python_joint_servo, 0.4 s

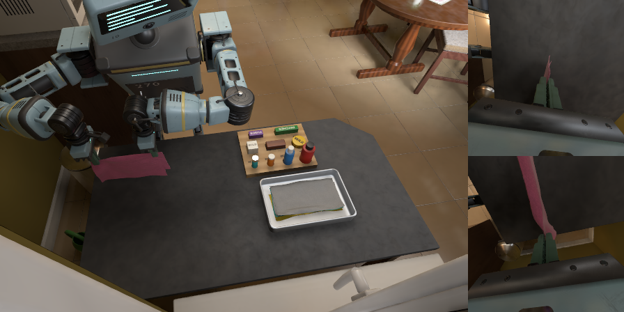R joints 120 58 -79 128 -88 98 -19, 416 -247 152, 0 -1 -100, 100 -2 0, 3. L joints 122 7 -82 102 89 -98 4, 420 -43 151, 1 0 -100, 100 -2 1, 3. Torso joints 294. Base. Camera 1035 143 925, -57 9 -81, 18 98 -1
right.servo_j([2.098, 1.017, -1.383, 2.237, -1.528, 1.707, -0.332])
right.gripper.move(0.003)
left.servo_j([2.124, 0.120, -1.436, 1.785, 1.550, -1.712, 0.067])
left.gripper.move(0.003)
torso.move(0.294)
base.move(0.000, 0.000, 0.000)

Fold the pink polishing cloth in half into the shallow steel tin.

right.servo_j([2.120, 0.867, -1.381, 2.095, -1.529, 1.731, -0.327])
left.servo_j([2.139, 0.212, -1.418, 1.754, 1.567, -1.724, -0.046])
torso.move(0.295)
